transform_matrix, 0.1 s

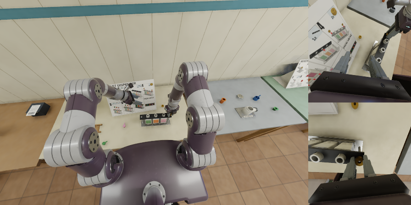R 383 -193 976, -1 0 -100, 22 -98 0, 23. L 485 45 1075, 19 -64 -74, -96 -29 1, 56. Base. Camera 13 -11 1713, 56 -8 -82, -14 -99 0
right matrix: 0.976 0.218 -0.007 0.383 0.218 -0.976 -0.002 -0.193 -0.007 0.000 -1.000 0.976; gripper: 0.023
left matrix: 0.221 -0.956 0.193 0.485 -0.708 -0.293 -0.643 0.045 0.671 0.006 -0.741 1.075; gripper: 0.056
base: 0.000 0.000 0.000

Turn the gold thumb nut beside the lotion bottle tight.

right matrix: 0.975 0.221 0.000 0.385 0.221 -0.975 -0.003 -0.192 -0.001 0.003 -1.000 0.977; gripper: 0.000
left matrix: 0.221 -0.956 0.192 0.486 -0.707 -0.293 -0.643 0.046 0.671 0.006 -0.741 1.075
